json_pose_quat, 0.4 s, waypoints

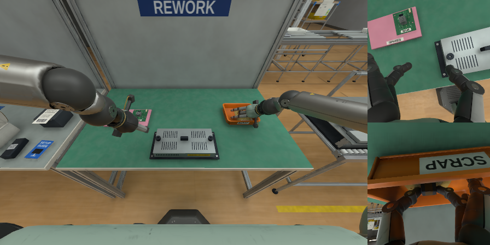R 701 -393 26, 59 5 -80, -2 100 5, 27, tips 0 -23 144, 23 79 145, 0 22 147, -23 78 145. L 467 201 177, 49 -1 -87, -28 -95 -15, 69, tips 0 44 145, 23 -103 129, 0 -42 147, -23 -101 131. Base. Head 0 48. Camera 133 -1 580, 67 0 -75, 0 -100 0
{"right": {"position": [0.701, -0.393, 0.026], "rotation": [0.313, -0.004, 0.949, 0.027], "gripper": 0.027, "thumb": [0.000, -0.023, 0.144], "index": [0.023, 0.079, 0.145], "middle": [0.000, 0.022, 0.147], "ring": [-0.023, 0.078, 0.145]}, "left": {"position": [0.467, 0.201, 0.177], "rotation": [0.036, -0.954, 0.155, -0.254], "gripper": 0.069, "thumb": [0.000, 0.044, 0.145], "index": [0.023, -0.103, 0.129], "middle": [0.000, -0.042, 0.147], "ring": [-0.023, -0.101, 0.131]}, "base": [0.000, 0.000, 0.000], "head": [0.000, 0.838]}

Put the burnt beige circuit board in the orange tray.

{"right": {"position": [0.701, -0.393, 0.024], "rotation": [0.313, -0.005, 0.949, 0.023], "gripper": 0.035, "thumb": [0.000, -0.028, 0.144], "middle": [0.000, 0.025, 0.146], "ring": [-0.023, 0.079, 0.145]}, "left": {"gripper": 0.070, "thumb": [0.000, 0.045, 0.145], "middle": [0.000, -0.043, 0.147], "ring": [-0.023, -0.103, 0.128]}}
